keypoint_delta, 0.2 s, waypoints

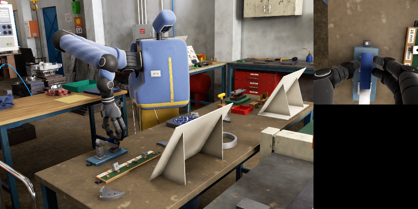R -222 514 1372, 8 99 9, 74 0 -68, 26, tips 0 -24 176, 15 25 177, -15 25 178. Base. Camera 1460, -1 25 97, 100 4 0

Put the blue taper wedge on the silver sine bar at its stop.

R501500500496500504503500497t500496500i500501500m500501500 B500500500
